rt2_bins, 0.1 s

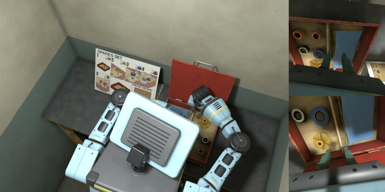R 572 -133 113, -1 1 -100, 4 100 1, 40. L 399 -76 139, 12 4 -99, 18 98 6, 30. Base. Camera -122 -199 1591, 41 23 -88, 36 -93 -8

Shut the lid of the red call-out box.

0 129 110 131 128 128 128 162 136 129 138 132 121 117 185 128 128 128
